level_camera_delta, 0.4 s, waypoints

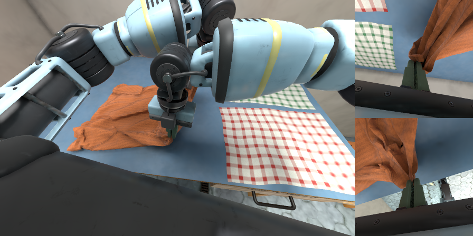R -16 331 176, -4 99 -14, 97 0 -25, 3. L 101 255 425, 11 90 43, -97 0 25, 3. Base. Head 14 54. Camera 1255, 0 81 58, 100 0 0

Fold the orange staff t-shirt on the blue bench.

R500503495501500504497 L501508505500500502497 B500500500 E500499
